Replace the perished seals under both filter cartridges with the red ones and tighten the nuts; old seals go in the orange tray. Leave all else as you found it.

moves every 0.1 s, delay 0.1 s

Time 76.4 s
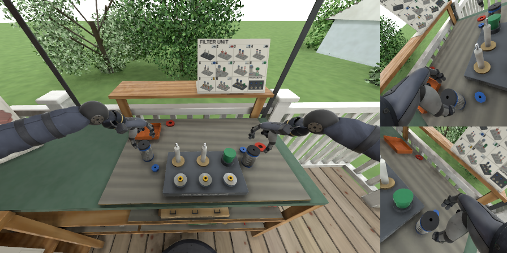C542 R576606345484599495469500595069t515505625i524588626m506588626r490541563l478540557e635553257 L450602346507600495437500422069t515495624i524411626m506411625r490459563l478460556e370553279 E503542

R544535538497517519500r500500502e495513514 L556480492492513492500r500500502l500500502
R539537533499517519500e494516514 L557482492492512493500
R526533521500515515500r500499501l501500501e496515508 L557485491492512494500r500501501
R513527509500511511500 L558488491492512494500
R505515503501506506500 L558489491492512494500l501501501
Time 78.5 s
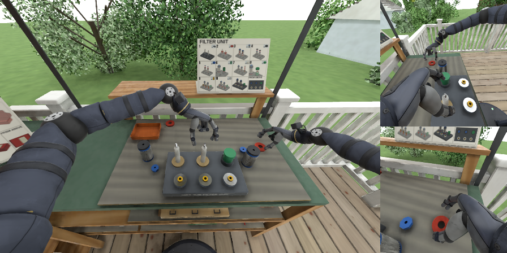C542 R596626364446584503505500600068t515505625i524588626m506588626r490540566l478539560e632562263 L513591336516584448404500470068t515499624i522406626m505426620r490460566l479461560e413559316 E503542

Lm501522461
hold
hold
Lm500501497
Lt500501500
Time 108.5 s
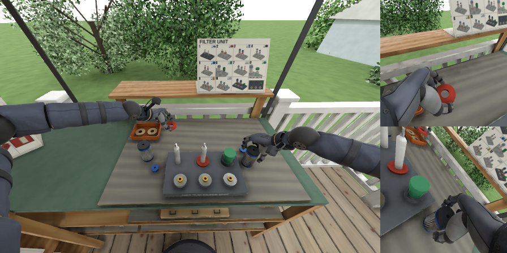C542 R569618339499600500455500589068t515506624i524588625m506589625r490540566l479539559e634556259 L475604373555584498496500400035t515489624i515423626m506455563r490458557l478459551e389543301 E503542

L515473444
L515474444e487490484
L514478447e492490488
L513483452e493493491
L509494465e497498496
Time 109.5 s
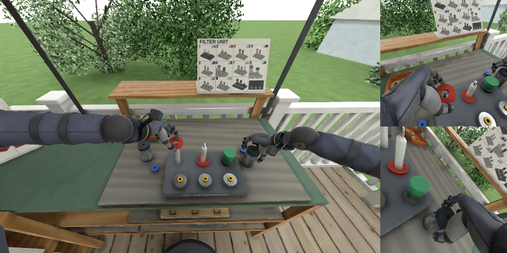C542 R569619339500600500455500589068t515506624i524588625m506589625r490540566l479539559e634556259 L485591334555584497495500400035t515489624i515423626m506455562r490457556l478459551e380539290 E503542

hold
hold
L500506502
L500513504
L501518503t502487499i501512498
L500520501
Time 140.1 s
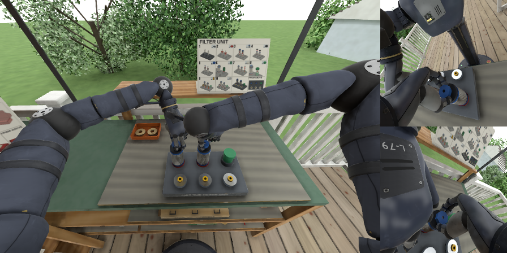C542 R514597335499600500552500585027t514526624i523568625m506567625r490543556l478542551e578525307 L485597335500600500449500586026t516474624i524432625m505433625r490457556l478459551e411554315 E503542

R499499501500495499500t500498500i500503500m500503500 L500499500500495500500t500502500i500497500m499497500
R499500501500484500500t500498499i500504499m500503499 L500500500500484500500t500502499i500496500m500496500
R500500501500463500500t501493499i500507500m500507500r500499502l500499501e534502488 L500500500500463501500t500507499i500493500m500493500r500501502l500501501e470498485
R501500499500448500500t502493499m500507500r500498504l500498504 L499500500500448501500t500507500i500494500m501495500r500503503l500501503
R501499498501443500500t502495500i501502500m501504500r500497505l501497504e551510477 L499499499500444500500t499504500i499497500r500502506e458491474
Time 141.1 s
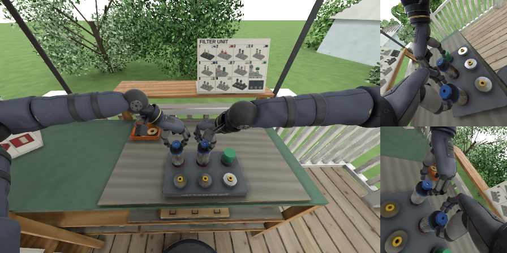C542 R513596335501600500433500574043t515518624i524575625m507576625r490540564l478539557e604528295 L485596335500600500403500475042t515482625i524425625m506425625r490460563l478460557e389542301 E503542

R500500501500465501500e509521500 L500500500500465500500r500500502e503479497
R500500501500465500500r500500501l501500501e506536506 L500500500500465500500r500500502
R500501501500463500500e502549510 L500500500500463500500m501500500r500500502l501501501
R501501500500460500500e492545514 L500500500500460500500
R501501500500457500500 L501499501500457500500
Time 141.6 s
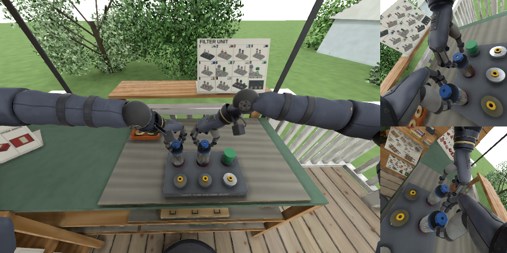C542 R513596335500600500401500516043t515518624i524575625m507576625r490540566l479539559e608543296 L485596335500600500440500420042t515482625i524425625m506425625r490460566l479461559e391531300 E503542

R500500500501451500500 L501499501500451500500e539486522
R499500500501445500500 L500500500499445500500
R499500501500442500500 L500500500500442501500e557488524
R500501501500445499500 L501501500500445501500
R500500500500465499500 L501500500500465501500
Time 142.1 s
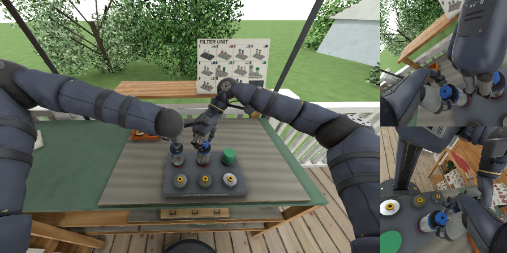C542 R513596335499600500432499427043t515518624i524575625m507576625r490540566l479539559e592554307 L485596335501600500532500405042t515482625i524425625m507425625r490460566l479461560e412525310 E503542

L500500499499487501500
R499500499501498499500
hold
hold
R501500501
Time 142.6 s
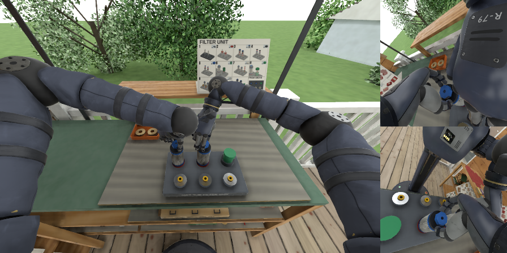C542 R513596335499600500448500414043t515518624i524575625m507576625r490540566l479539559e584554311 L485596335500600500551500414042t515482625i524425625m507425625r490460566l479461560e421525314 E503542

R501500501e500496501
R502500501 L500501500
hold
hold
hold
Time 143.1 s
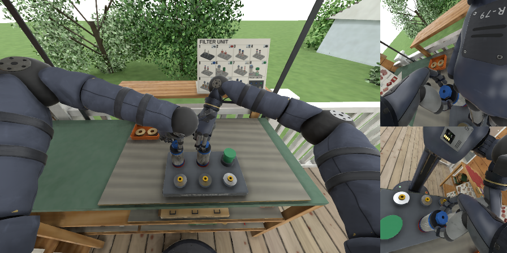C542 R514596336499600500448500415043t515518624i524575625m507576625r490540566l479539559e584553310 L485597335500600500551500414042t515482625i524425625m507425625r490460566l479461560e421525314 E503542

R500500500500501500500t500508500i500493500m500492500 L501500500500501500500t500491500i500508500m500508500
R501500500500502500500t500511500i500489500m500489500 L501500500500502500500t500488500i500512500m500512500
R501500500500503500500t500511500i500489500m500489500 L501500500500503500500t500488500i500511500m500511500e500498499
R501500501500508500500t500501500i500499500m500499500 L501500500500508500500t501488497i499503499m499504498r500500499l500500499e495497497
R501501501500527500500t502518494i498492497m499492496r500500498l500500499 L501501500500527500500t503470489i498510496m499512494r500500497l500500498
R501501501500548500500t504535485i497484494m499483492r500500497l500500497e540498481 L500501500500547500500t505456477i497518492m499520489l501500497e455504484
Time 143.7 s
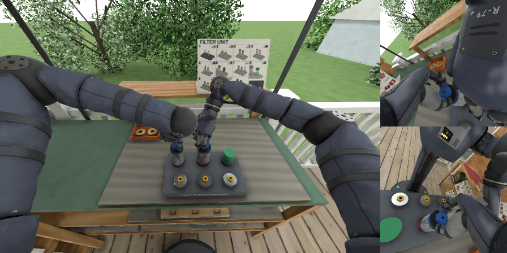C542 R514596336499600500443500418030t515524625i524569626m507570626r490540566l479539559e586554310 L485597335500600500545500411029t515476625i524433626m507431626r490460566l479461559e420524313 E503542

R501500501500556500500t506542480i497478492m499478490 L499500501500556500500t504457478i498519493m499521490r500500497
R500500501500556500500t505539481m499478490r500500497e540488474 L499499501500556499500t504455477i497522492m499524490r500500497l501499497e448512475
R500499502500551501500t505541480i497475491m498475489r500500497l501501498e531479477 L499499502500550499500r500500497e459508476
R500499502501545501500l501501498 L500499502501544499500r500500497l500500498e471503480
R500499502501541501500r500500497l501501498 L500499502500541499500t502456477r500500497l500500498
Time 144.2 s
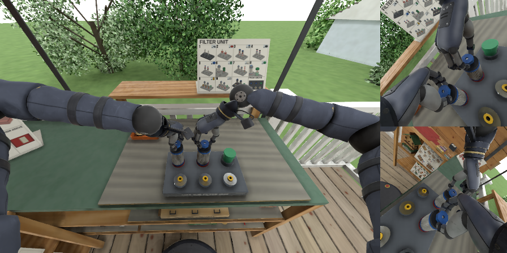C542 R514597336501600500400501498026t516528623i525568625m506569625r490540562l479540556e606548299 L485597335499600499455499411025t518473624i523433625m505432625r490460561l479460555e397528303 E503542

R500499503500538501500t504542479l500500498 L500499503500539499500
R500499502500536501500t504540481i496478492m502480491r500501497l500500498 L500499503500536499500t501455477r500499497l500499498
R500499502500535500500t503539482i495479493m503482492l500500498e496476498 L500499503500535499500e493521502
R500500501500537500500t504541480i495477492m502481491r500501498 L501499502500537499500e497536508
R500500501500540500500t504542479m501480491l500501499 L501499502500539499500t500455477r499499499l500499499e503548513
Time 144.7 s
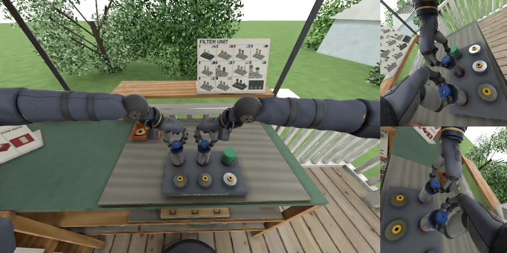C542 R514597336500600500422500563025t516527624i526568625m504567625r490541558l479540552e608537294 L485597335499600500408499462025t518473624i523434625m505433625r490459557l479460552e389534300 E503542

R500500501500542501500t505543478i495476491m500479490r499501499l500501499 L501499502500542499500e512550517
R500500502500548501500 L501499502500548499500
R500500502500555500500e455489524 L501500502499555500500t500455477r500498499l500499499
R500500501500559500500r500501499 L502499501499558500500
R501500502500558499500e446493522 L502499500499558500500e547503525
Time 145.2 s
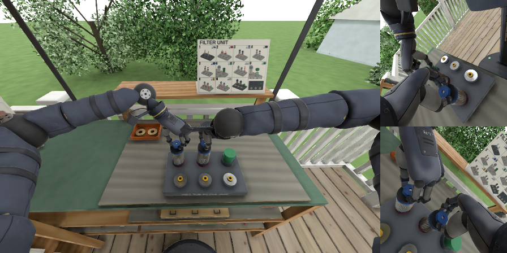C542 R514597336499600500496500600025t515527624i525568625m504567625r490542557l478541551e595531302 L485597335499600501410499544025t517473624i523434625m505432625r490458556l478458551e398554309 E503542

R501499502499540499500 L503499500499540500500
R502499501500517499500 L503499500499517500500e515495507
Lt499455477m501523489
hold
Rt506538483i496480493m502481492 Lt501461482i499518494m500520491
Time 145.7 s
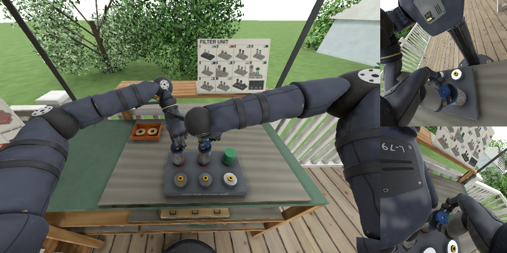C542 R514597336499600501552500586025t513527624i525567625m503567625r490543556l478541551e580529308 L485597336500600500448500586025t516473624i523434625m505432625r490457556l478458551e411554315 E503542

R502499500499499500500t502517495i498491497m501492497 L503499499500499500500t501482495i499507498m498509497
R502499500499498500500t500499500i500501500m499500500 L504499499500498500500t504500500i499498500m497501500
R501500500500496500500t500498500i500502500m499502500 L503499499500497500500t504501500i499497500m498499500
R501500500500493500500t500498500i500503500m500503500 L503499499500493500500t502502500i499496500m499497500
R501500500499476500500t500497500i500504500m500504500 L502499499500475500500t501502500i499496500m499496500
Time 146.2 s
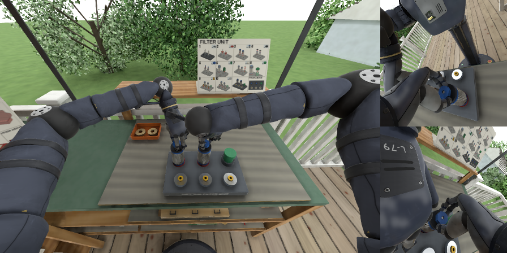C542 R514597336500600501549500587030t514524624i525569625m503568625r490543556l478541551e580529308 L485597335500600500446500584030t516477625i523433625m506431625r490457556l478458551e411553315 E503542

R501500500499455500500t500493500i500507500m501508500r500500503l500500502e542503483 L500499499500455500500t500507499i500491500m500493500r500502504l500502503e464497481
R501500499500445500500t500493500i499504500m502505500r500499504l500499503 L499499499500445500500t499506500i500494501m500496500r500501503l500501503
R501500498501443500500t501496500r500498507l501498506e548510475 L500499499500444500500t499504500i501497501m501498500r500502507l501502506e461489474
R501500499501449500500t501500500m502500500e538506477 L500500500500449499500t499499500i501500500r500500504l501501503e471476477
R500500500500456501500r500500503l500500503e526502482 L500499500500456499500r500500504e481461480
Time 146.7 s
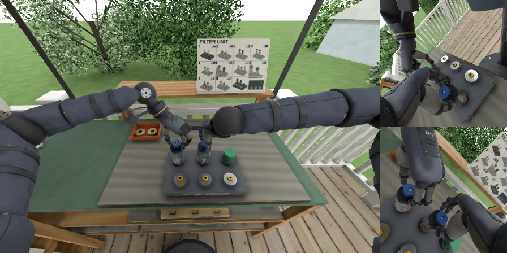C542 R514597336500600500474500597044t514516624i524575625m505575625r490541560l478540554e599531300 L485597335499600500403499523045t516484624i523425626m505425625r490458560l478459554e394551306 E503542

R500500500500460501500r500500502l500500502 L500499500500461499500r500500502l500500502e491458485
R500499500500463501500t500501500r500500502l500500502 L500500500500463499500r500500502
R501500500500465501500 L500500499500464499500r500500502
R500500501500465501500r500500502e506524502 L500500500500465500500r500500502l500500502e506478498
R500500501500464500500e501539508 L500500500500465500500r500501501
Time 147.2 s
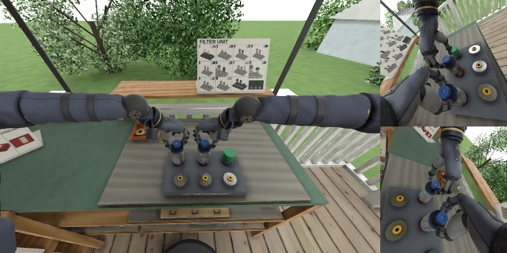C542 R514596336500600500416500554042t515518624i524575625m506575625r490541565l479539559e608534294 L485597335500600500413500451042t515482624i524425625m506425625r490459564l478460558e389534299 E503542

R501501500500462500500 L500499501500462500500r500501501
R501501500500459500500 L501500501500459500500l501501501
R499500501500455500500 L501500500500454500500e532486518
R499500500500448500500 L500500500500448500500
R500501500501443500500 L500499501500443501500e554487524
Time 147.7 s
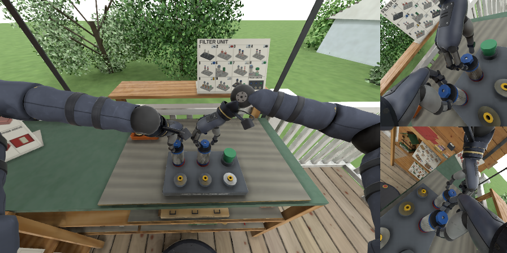C542 R514596336500600500401500483042t515518624i524575625m506575625r490541566l479540559e603550300 L485597335501600500469500405042t515482624i524425625m506425625r490460566l479461560e399526304 E503542

R500501500501441500500 L501500500499441501500
R500500500500452499500 L501500499500452501500e547495516
R499500500500475499500 L500500499500475501500
hold
hold
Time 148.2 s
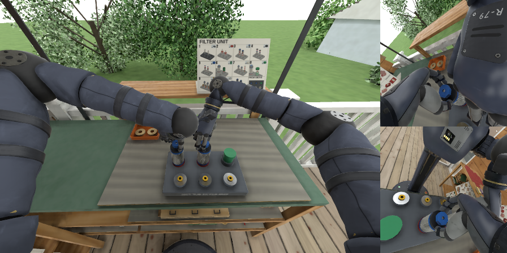C542 R514597335499600500449499414042t515518624i524575625m506575625r490541566l479540559e584554310 L485597335500600501551500414042t515482624i524425625m506425625r490460566l479461560e422522312 E503542

hold
hold
hold
hold
hold
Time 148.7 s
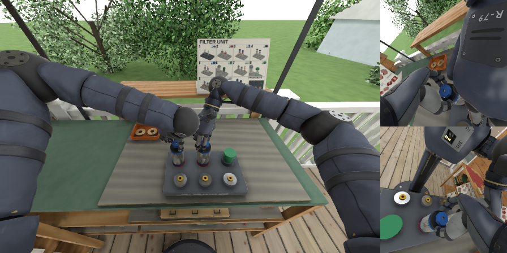C542 R514597336499600500449500414042t515518624i524575625m506575625r490541566l479540559e584554310 L485597335500600500552500414042t515482624i524425625m506425625r490460566l479461560e422522313 E503542

R500500501500501500500t500507500i500493500m500493500 L500500501t500493500i500506500m500508500
R500501502500502500500t500512500i500488500m500489500 L501501502500501500500t500488500i500511500m500512500
R500501501500503500500i500489500m500488500 L501501501500503500500i500511500m500511500
R500500501500508500500t500503499i500499499m500499499 L500501500500508500500t500498500i499500500m500502499
R501501501500528500500t502521494i498491497m500492496r500500498l500500499e525499490 L500501499499528500500t502481494i498506498m500509495r500500498l500499498
R501501501500548500500t504537484i497483494m500484492r500500497l500500497 L501501500499548500500t503464485i497515494m499517491r500500497l500500497
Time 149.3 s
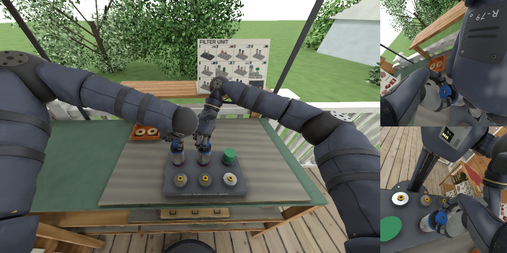C542 R514597336500600500444500417029t515524625i525568626m506568626r490541566l479540559e585554310 L486597336500600500547500412029t516476625i524432626m506431627r490460566l479461560e421523313 E503542

R501500500500556500500t506543479i496477492m499479491l501500497e545493475 L500500500500556499500t504457478i498521492m499522489l501500497e447510479
R500499500500556501500m499479490r500500497 L500499500501556499500t504459480r500500497l501500497
R499499500500550501500t507542479i496474491m499477490r500500497l501501498e531480477 L499499500501550499500t504457478i498522492m500524489r500500497e460508477
R499499500500543501500l500500498 L500499501500543499500l500500498e472501481
R499499501500539501500t506543478r500500497l500500498 L500499501500539499500t503458478r500500497l500500498
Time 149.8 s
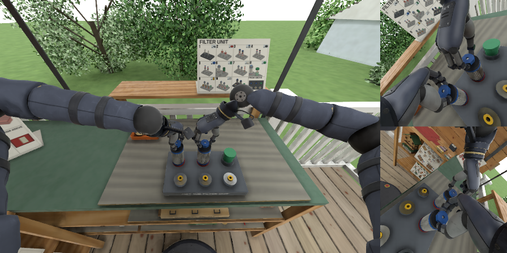C542 R514597336500600500400500497026t515527624i523569625m504567624r490541562l479540556e605548299 L485597336499600499456499410025t517473624i524433625m505432625r490460562l479461556e397527303 E503542

R500499501500536501500l500500498 L500499501500537499500t503457478l500500498
R500499501500535501500 L500499501501535499500
R499499501500534500500t504544478m502480491r500501497l500501498e497475497 L501499501501534499500t502461482i497519494m501522491r500499497l500499498
R499499501500535500500 L501499501500535500500t503457478i496521492m501524490e494533506
R499499501500538500500 L501499501500538500500e499548512
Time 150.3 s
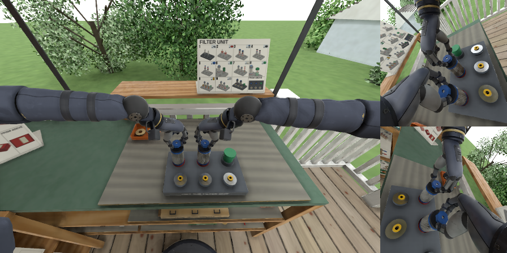C542 R514597336500600500420500560025t516527624i523568625m504566625r490541559l479540553e609537294 L485597336500600500409500458025t517473624i525434625m505432625r490460559l479460553e390531299 E503542

R499500501500540500500 L501499501500540500500m499523489r499499499l500499499e507549515
R500500501500545500500t506543478i497476491r499501499l500501499 L501499501500545500500e518541519
R500500501500552500500t507542480i497477492m499480491 L501499501500552500500
R500500502500558500500e450488525 L501500501499558500500r500498499l500499499
R500499502499560499500t509540481i494480492m498480491r500501499 L502499500499560500500
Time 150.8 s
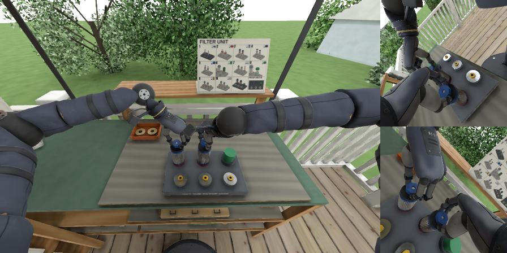C542 R514597336499600500488500599025t511527624i526566625m507568625r490542556l478542551e597530301 L485597336500600501407499536026t517474624i523433625m506432625r490459556l478459551e397552308 E503542

R500499501500549499500t510538483i494481493m498481492 L502499500499549500500
R501499501500526499500t510537484i495482493m499482492 L502499500499526500500
Rt511539483i497481493m500482492 Lt501456478
Rt511541481i497479492m500481491
Rt510542480
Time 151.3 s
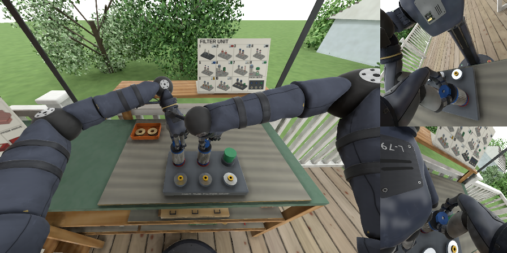C542 R514597336499600501552500585026t513526624i524567625m506567625r490543556l478542551e580529308 L485597336501600500449501586026t517474624i523433625m506433625r490457556l478458551e412555316 E503542

Rt505525492i498488496m500489496 L502499499500500501500t499474491i499512497m500513495
R500499501500499500500t500502500i500499500m500499500 L502499499500499501500t500498500i500501500m500502500
R500499501500497500500t499499500i500501500m500502500 L502499499500498501500t500501500i500499500m500499500
R500499501500495499500t500498500i500503500m500503500 L502499499500495500500t500502500i499497500m500497500e497498499
R500500500499484499500t500498499i500504500m500504500e512497495 L501500499500484500500t500502499i499496499m500496499e486497494
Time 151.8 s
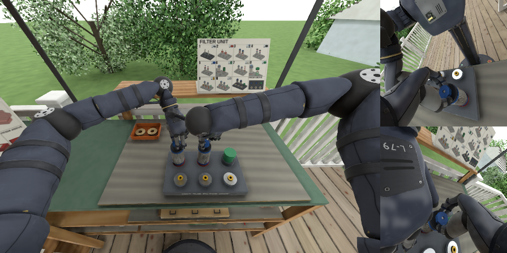C542 R514597336499600501550500587029t513524625i525568626m505568625r490543556l478542551e580529308 L485597336500600500447500585029t517477625i524432625m506432626r490457556l478458550e411555316 E503542

R500500500499463499500t500494499i500507500m501507500r500499502l500499501 L499500499500463501500t499506499i500492500m500493500r500501502l500501501
R501500499500448500500t501493500i499505500m501507500r500499504l500498504e548505480 L499500499500448501500t498506500m500495500r500502504l500501503e459496477
R502500498500443500500t502494500m501503500l501497504 L500499499500443500500t498504500i501496501r500503505l501502506
R502500499500446500500t502499500i499501500r500499506l501499505e544510476 L500499499500446500500t498500500i500500501r500501506l501501504e466482476
R501500500500453500500t501502500e531504479 L500500499500454499500t499499500i500501500e476467481
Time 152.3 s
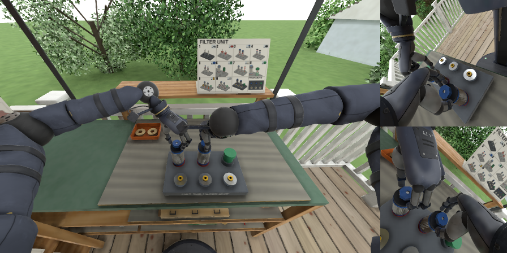C542 R514597336500600500483500599044t514516624i524575625m506576625r490542559l478540554e597530301 L486597336499600500405499531044t516483624i524424625m506425625r490459559l478459554e396553307 E503542

R500500501500459501500r500500503l500500503 L500500500500460499500r500500504l500500502e487459484
R500500500500462501500r500500502 L499500500500462500500r500500502
R501500500500463501500r500500502l500500502 L500500499500463500500t500499500r500500502e498473492
R501500501500464501500 L501500499500464500500r500500502l500500502e503475496
R500500501500464500500e503535506 L500499500500464500500
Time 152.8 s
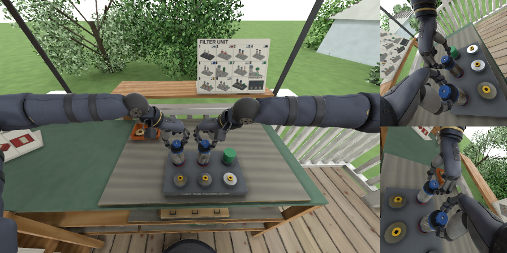C542 R514597336500600500418500558042t515518624i524575625m507575625r490541564l478539558e608534294 L485597336500600500411500455042t515482624i524425625m506425625r490459565l478460557e389536300 E503542

R500500500500462500500r500499501l501500501e499544510 L500500500500461500500
R501501500500459500500 L501500501500459500500l501501501
R501501501500456500500 L501499501500456500500e528489517
R500501500500450500500 L500500500500450500500
R499500500500444500500 L500500500500444500500e552487524
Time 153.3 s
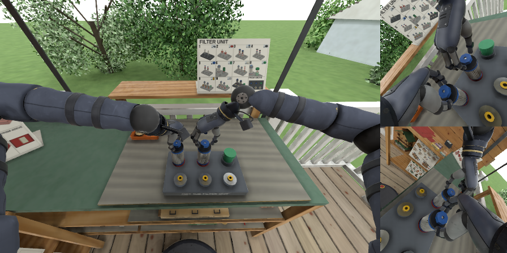C542 R514597336500600500401500488042t515518624i524575625m507575625r490540566l479539560e604550300 L485597336500600499464499407042t515482624i524425625m506425625r490460566l479461559e398528304 E503542

R499500500500441500500 L500501501500441501500
R500500500501446499500e454499522 L500500501500446501500e553494518
R500500500501468499500 L501500499499467501500
R499499500500489499500 L500499498
hold
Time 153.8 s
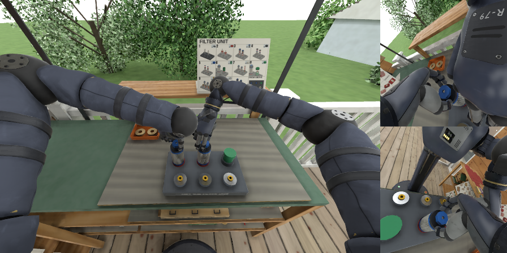C542 R514597336499600500449499414042t515518624i524575625m507575625r490540566l479539560e584553310 L485597336501600500552500414042t515482624i524425625m506425625r490460566l479461560e421524313 E503542

L500500499500500501500
hold
hold
R501501500501501500500t500504500i500495500m500495500 L500500500500501500500t500496500i500504500m500505500
R500501500501502500500t500511500i500488500m500488500 L500500500500502500500t500489500i500511500m500512500
